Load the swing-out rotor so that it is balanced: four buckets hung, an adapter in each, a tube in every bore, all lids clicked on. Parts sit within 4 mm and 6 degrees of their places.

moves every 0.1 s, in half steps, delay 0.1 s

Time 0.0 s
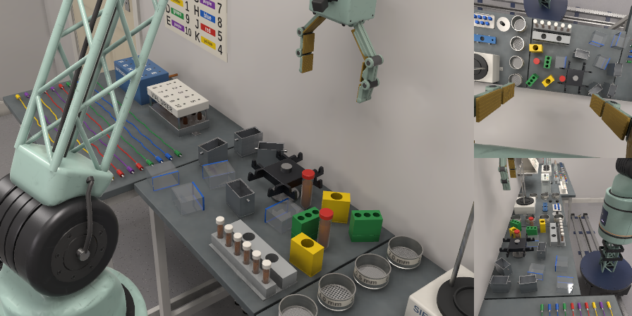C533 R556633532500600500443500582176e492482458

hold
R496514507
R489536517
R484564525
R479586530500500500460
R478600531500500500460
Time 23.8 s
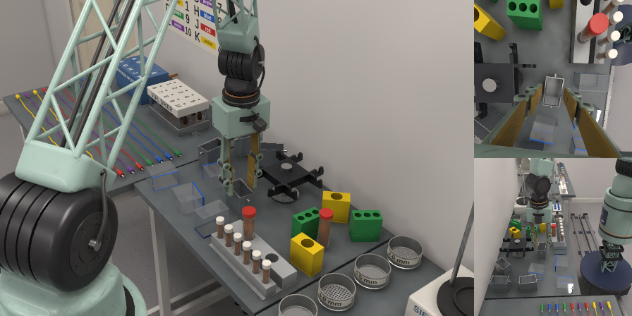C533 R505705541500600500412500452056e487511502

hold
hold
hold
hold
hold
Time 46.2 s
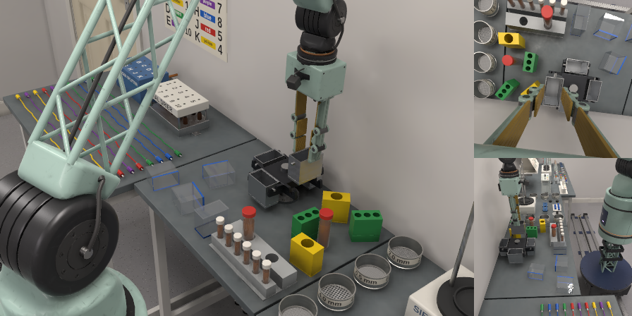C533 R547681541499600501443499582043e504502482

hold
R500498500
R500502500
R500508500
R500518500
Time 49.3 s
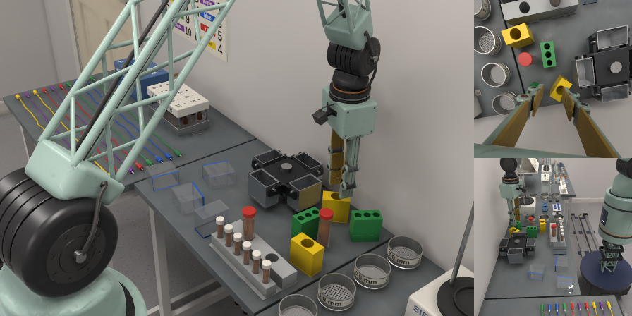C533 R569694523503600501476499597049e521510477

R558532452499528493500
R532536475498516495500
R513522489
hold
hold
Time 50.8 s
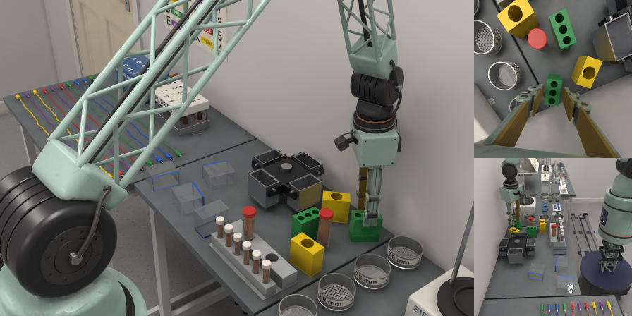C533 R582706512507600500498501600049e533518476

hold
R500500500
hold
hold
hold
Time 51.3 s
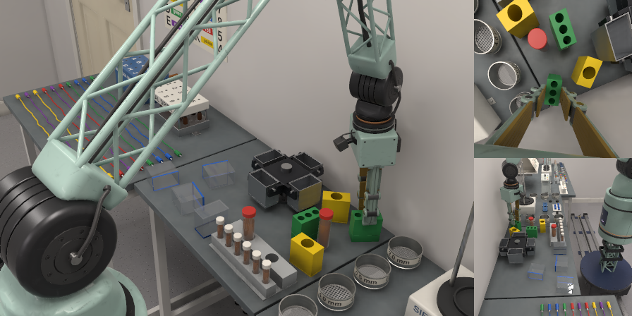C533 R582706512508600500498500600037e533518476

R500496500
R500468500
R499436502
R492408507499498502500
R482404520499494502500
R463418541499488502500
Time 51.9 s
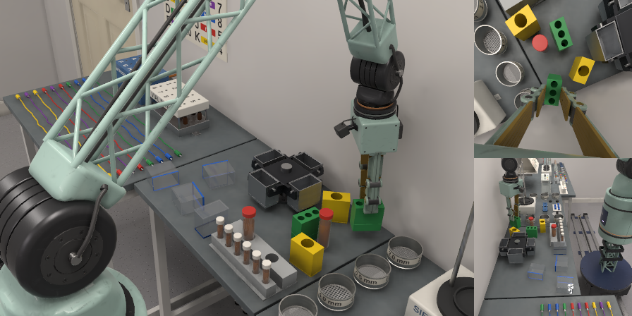C533 R581695513508600500497500600036e527510472

R445440561500484500500
R434466573500480500500
R428478577499478502500
R426486580501478503500
R424490579501478503500
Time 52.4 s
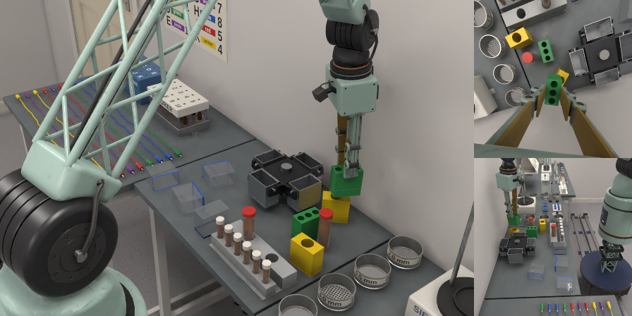C533 R567680528509600500483501598036e512502475

R424488579503478504500
R426488580503478502500
R429486579503478504500
R427486578503478504500
R427486578503476504500
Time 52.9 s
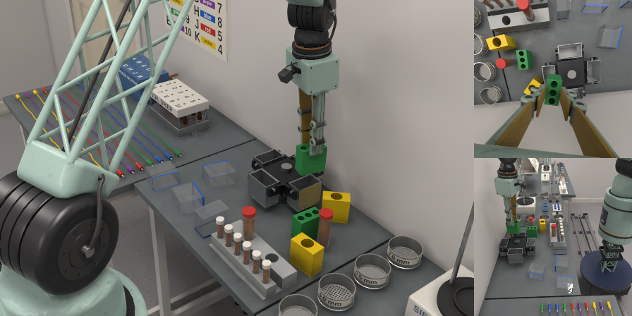C533 R548677548508600502464501593036e499501485

R426488580503478502500
R427496578502478501500
R431506574502480501500
R450528552502484501500
R472544530503492502500
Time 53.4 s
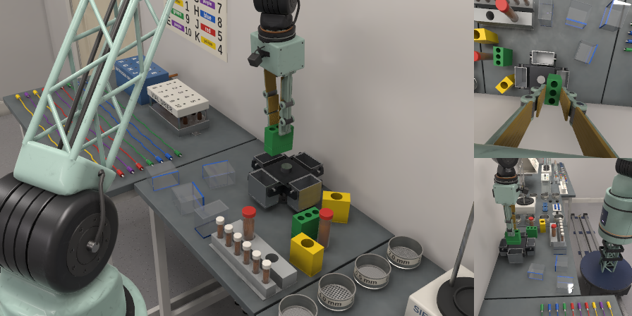C533 R529675568507600502446502584036e487504495

R491536511
R499516502
hold
hold
R500508500500498500500
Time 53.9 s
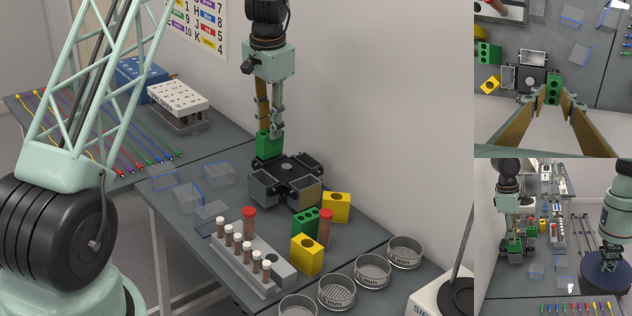C533 R525682572506600504443500582036e487507499

R500518500
R500532500
R501542498
R501552498
R500556500
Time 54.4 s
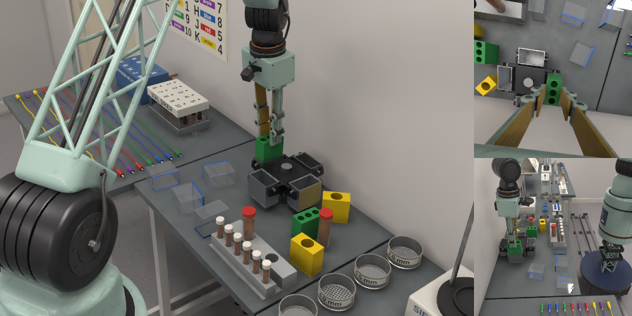C533 R525688572506600504442500582036e489511502

R500548500
R500536500
R500518500
hold
hold
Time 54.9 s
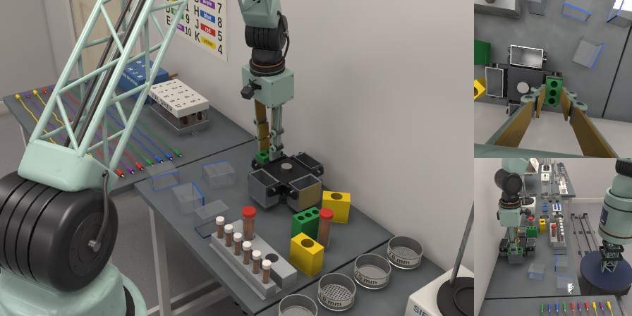C533 R525699572506600504442500582036e491517507

hold
hold
hold
R501500498500500500510
hold
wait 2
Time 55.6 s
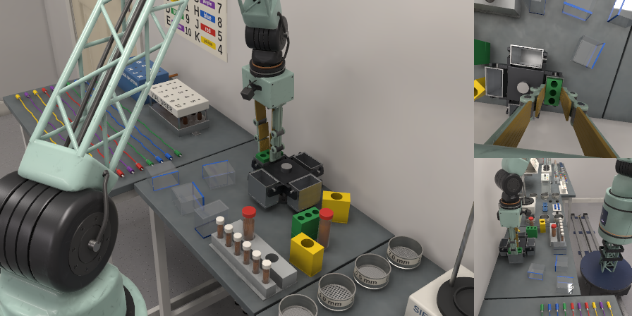C533 R525699571506600504442500582046e491517507

R500496500
R505470496500496500500
R513446484502492501500
R536450460503480499500
R560476437501466498534
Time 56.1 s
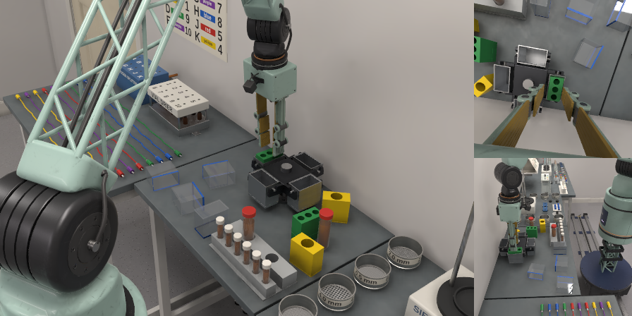C533 R527691569506600506439499579047e491513503

R575498427500460500500
R577502424500458500500
R575504423501458498500
R575506423502458497500
R575504423501460498500
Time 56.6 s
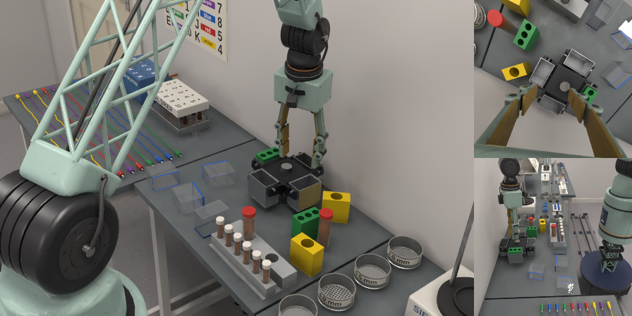C533 R546691551504599510415499552081e503508491

R574506424499460497500
R572512428499460497500
R566524431500462496500
R548542451499474497500
R523550474499486497500
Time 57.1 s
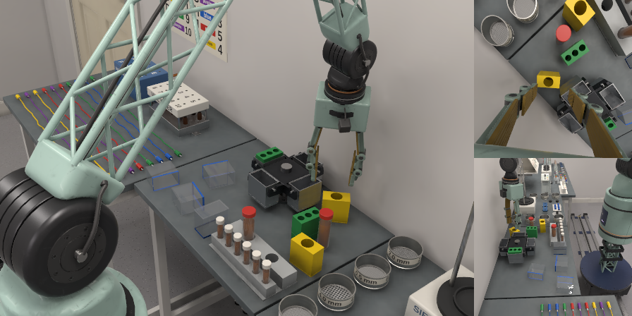C533 R564695532502599513402499519081e519509479

R507538492
hold
hold
hold
R502510501498500499500
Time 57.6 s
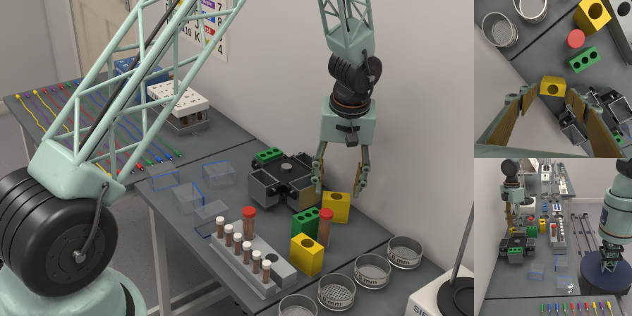C533 R566700530502599512401500516081e524513480

R501520503
R501528503
R500526500
R498516499
R500508500500500500479
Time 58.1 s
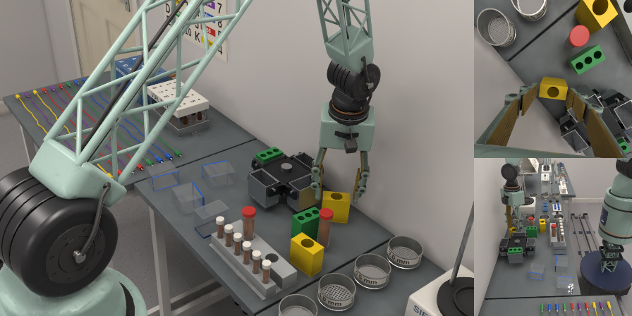C533 R566706531502599512401500516081e526517482

hold
hold
hold
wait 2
R500496500
R500466500
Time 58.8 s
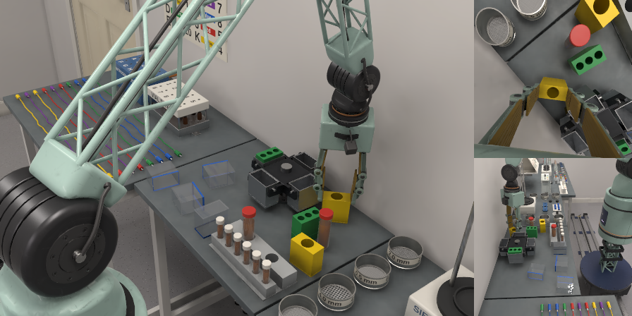C533 R566706531502599512401500516068e526517482

R498430499
R498400499
R499390502
R494390515499508502500
R487396532499520502500
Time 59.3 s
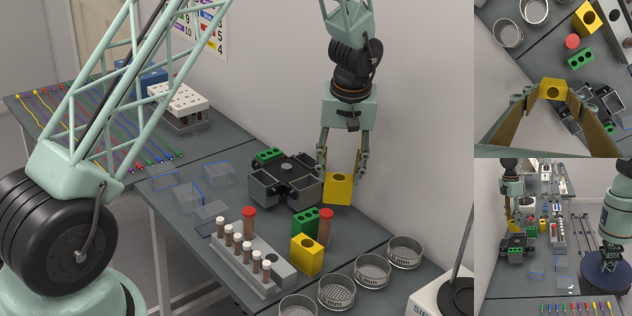C533 R566688531503599512401501516068e518505475

R477426558500536500500
R471454578500548500500
R465478588500554500500
R465490588500554500500
R465500588503554499500
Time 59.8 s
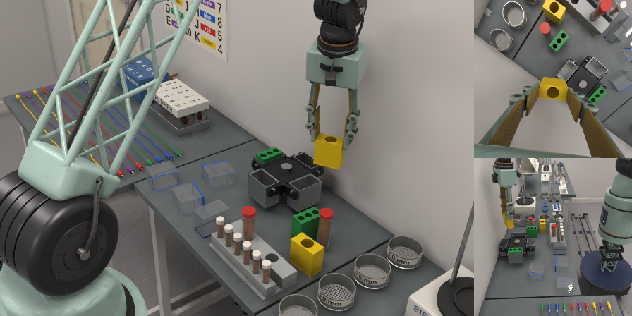C533 R560671545506599510412501548068e505499476

R465518588504556500500
R467536580504552500500
R477556554503534499500
R488558525503516499500
R496536507
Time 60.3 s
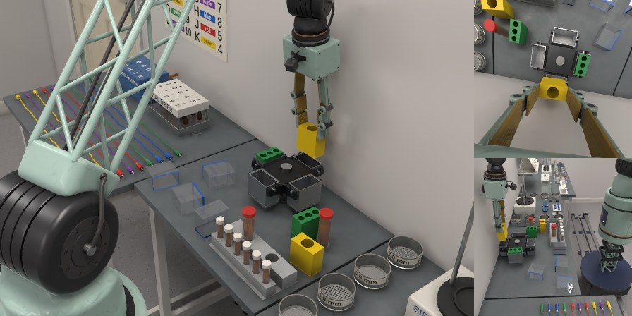C533 R551677565510599505441502581068e500507492

hold
hold
hold
R501510498
R503520499501500503500
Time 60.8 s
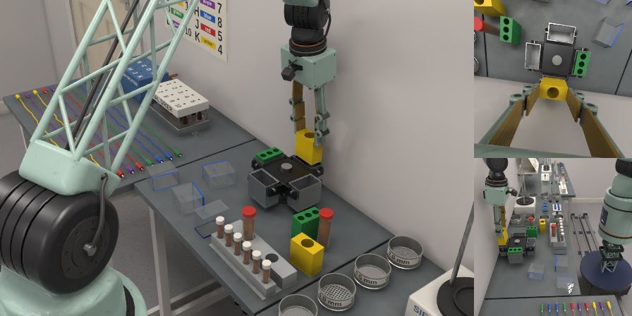C533 R551682566510599507443500582068e501510494

R503532499
R500540500
R500550500
R500558500
R500550500
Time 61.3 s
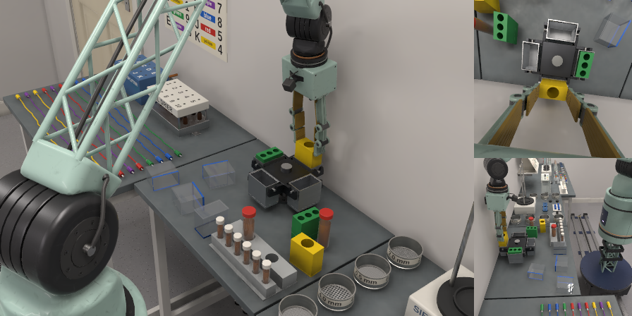C533 R551691566509599507443499582068e504515498

R498536499
R500518500
hold
hold
R500500500
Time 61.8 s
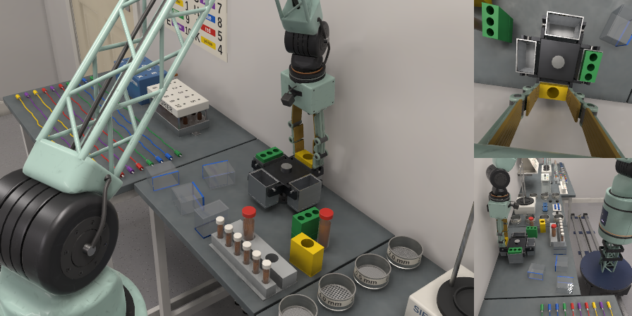C533 R551699566509599507443499582068e506520501

R500500500501500498511
hold
R500500500500500500500
hold
R500496500
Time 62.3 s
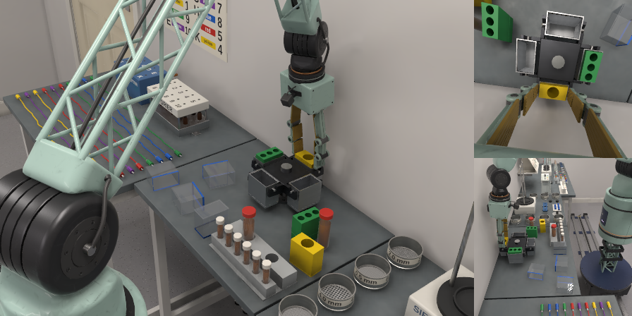C533 R551699566510599507443500582079e506520501

R498470492
R497446480
R493446446499498502500
R490472415497496505503
R489492396497496505503
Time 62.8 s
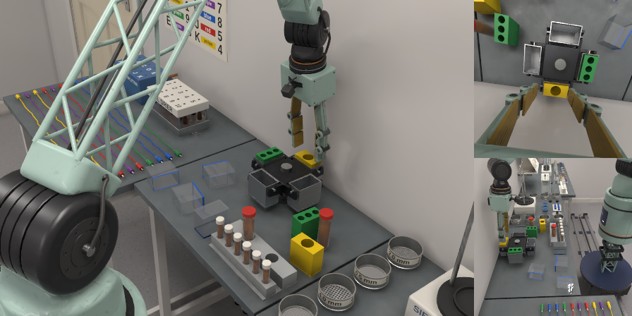C533 R551690561509599507442499582079e504513495

R488498390495496504503
R486500389494496503503
R487500392493496505500
R485500391493496505500
R487502392493496505500
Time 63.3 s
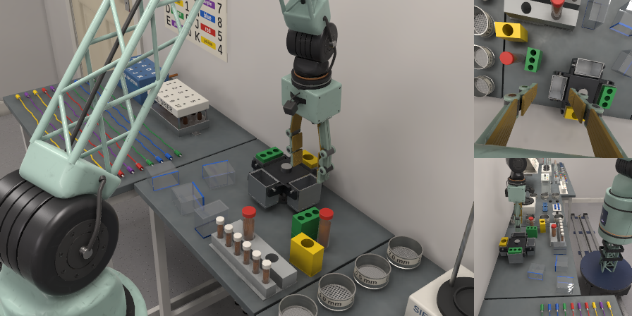C533 R548689534506600506439499579082e506503482

R488502390493496505500
R488500390494496506500
R487500392494496506500
R487504395493496505500
R487520399
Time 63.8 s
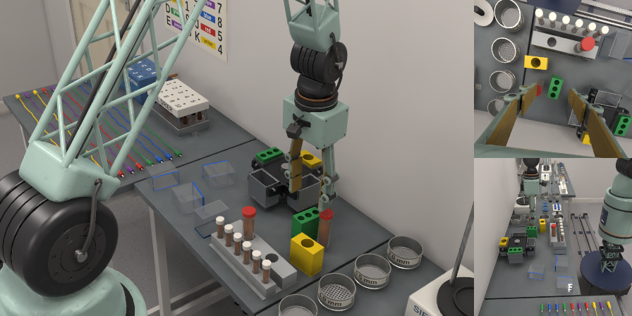C533 R545689506503600504436499577082e510496469

R489538409493498505500
R493554439494498503500
R496558470
R498540492
hold
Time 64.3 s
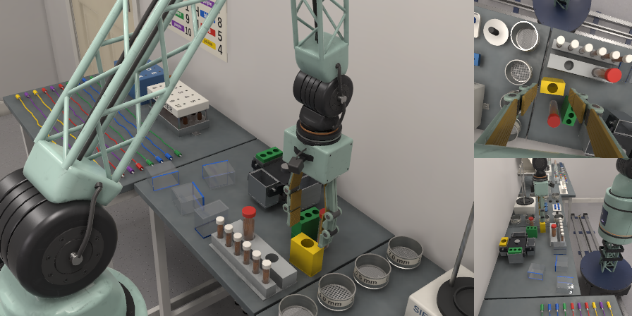C533 R543699487500600501434499575082e519500465

hold
hold
R500510500
R498518499
R500524500
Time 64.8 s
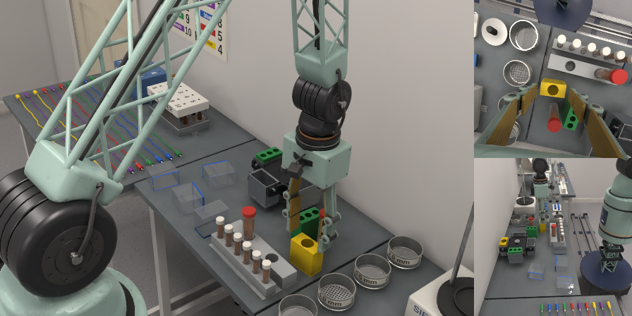C533 R543701487500600500434500575082e521502467

R500522500
R502516501500500500500
hold
R500502500
hold
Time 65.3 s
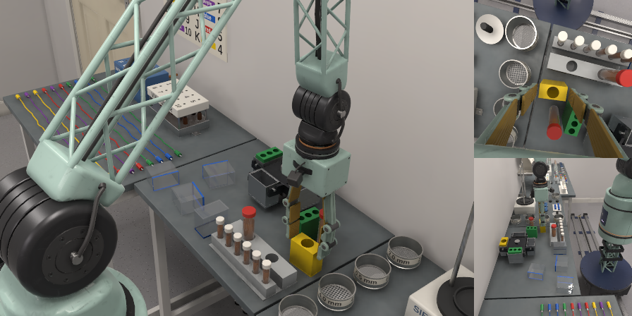C533 R543706487500600500434500575082e524506470

R500500500500500500478
hold
hold
hold
hold
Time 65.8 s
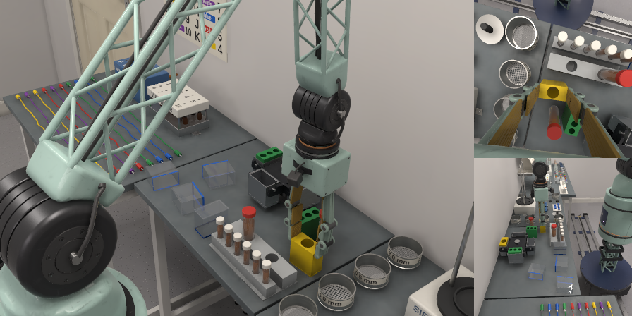C533 R543706487500600500434500575068e524506470

hold
R500482500
R500450500500500500490
R496418507
R492402518
R486410542499502502500
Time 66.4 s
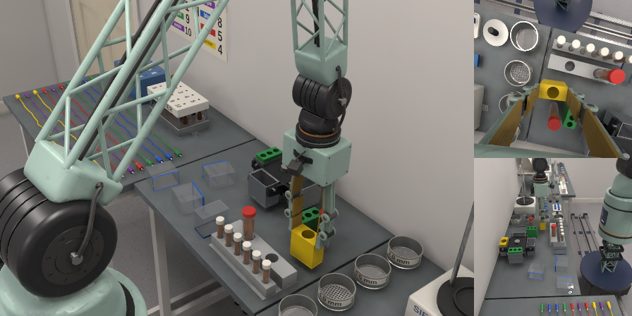C533 R543697487500600500434500575068e518499465

R476430569499504502500
R467456592499504502500
R462474602500504500500
R461482607502506501500
R461484607503506502500
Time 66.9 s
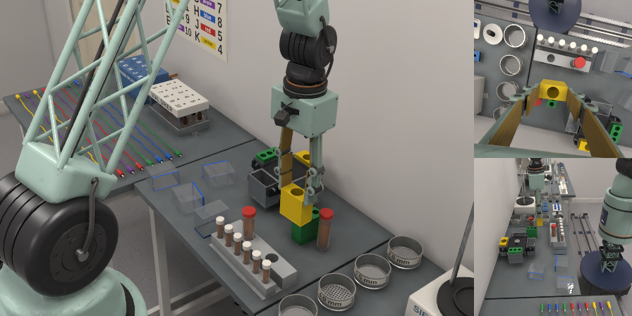C533 R536681505501600498437502577068e501490467

R462484605505506503500
R462484605506504501500
R461488607506504501500
R460492606503506502500
R467508589
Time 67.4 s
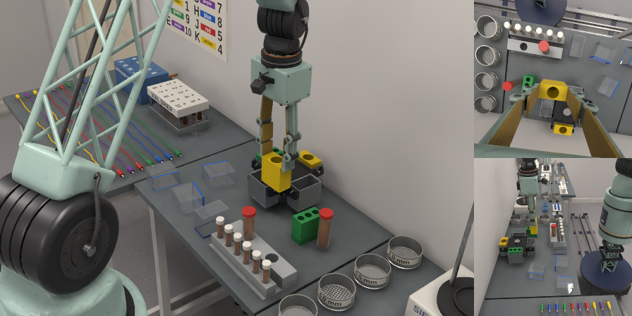C533 R526676532501600499441502580068e491493478

R479532559
R490542531506502501500
R496526511
hold
hold
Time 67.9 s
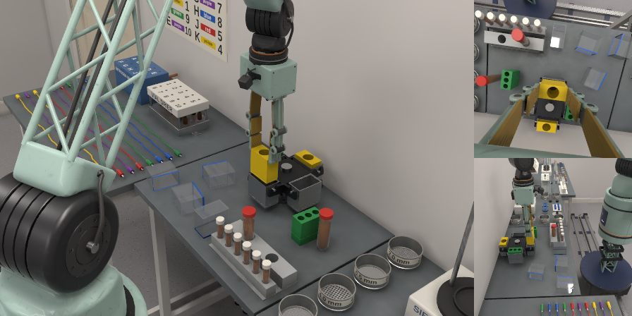C533 R520682546500600499443501582068e489499488

hold
R502510501
R502520501
R502532501
R500538500
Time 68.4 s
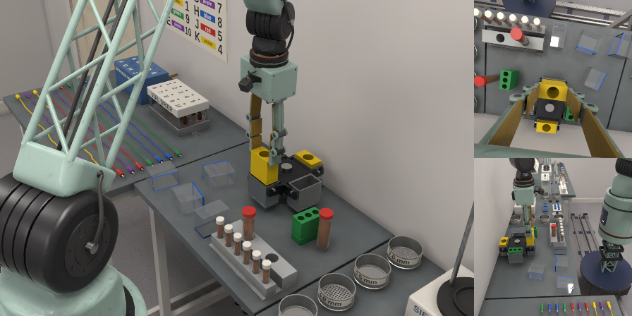C533 R520684545500600500443500582068e490500489

R500550500
R500558500
R500552500
R500538500
R500520500
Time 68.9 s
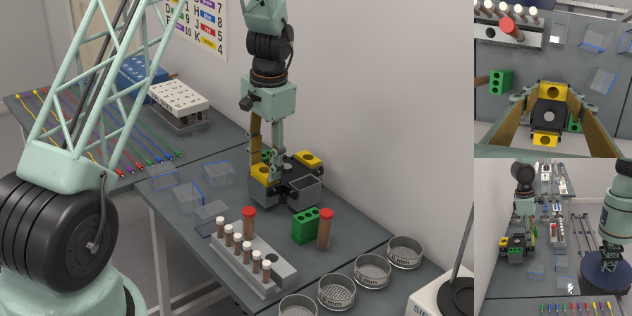C533 R521697545500600500443500582068e494508496

hold
hold
R500502500500500500511
hold
hold
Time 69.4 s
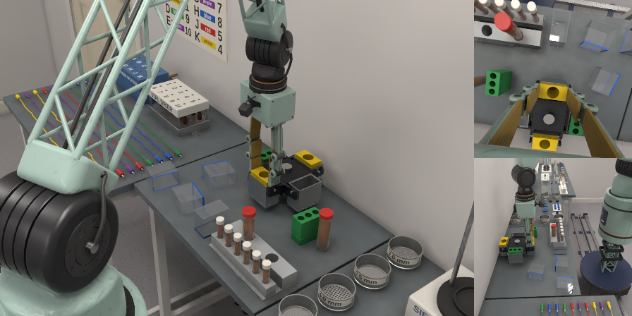C533 R521699546500600500443500582069e494510498

hold
R499494497
R504472493500492500500
R510450487500482500500
R522458473500464500500
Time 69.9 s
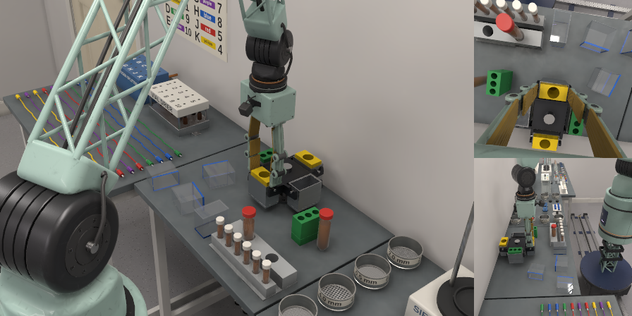C533 R521697545500600500441500581079e494508496

R531486460499448502503
R536506451499440502503
R537506450500438500503
R535504449498438499500
R538506452498438499500
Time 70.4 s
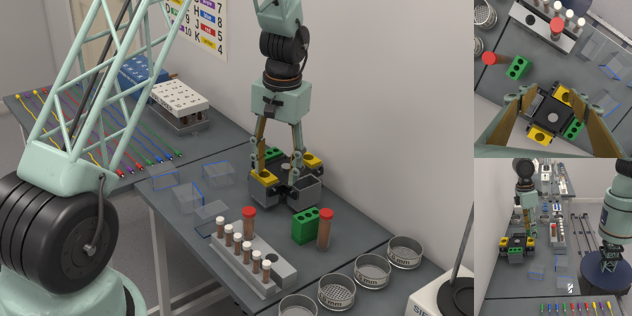C533 R528693535499600501412499548082e499504488

R536506451498436499500
R537506450499436497500
R536506451499438497500
R536506451498438499500
R536506451498438499500
